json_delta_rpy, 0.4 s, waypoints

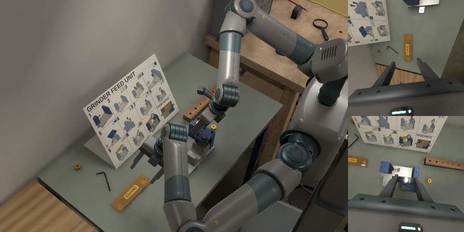R 457 101 167, 37 -5 -93, -17 -99 -1, 55. L 527 410 188, 37 14 -92, -93 1 -37, 77. Camera 72 1131 1487, 28 -59 -76, -88 -48 4

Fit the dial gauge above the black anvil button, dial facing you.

{"right": {"position": {"x": -0.1, "y": 0.2, "z": -11.6}, "grip": 0.37}, "left": {"position": {"x": 0.0, "y": 0.0, "z": 0.1}}}
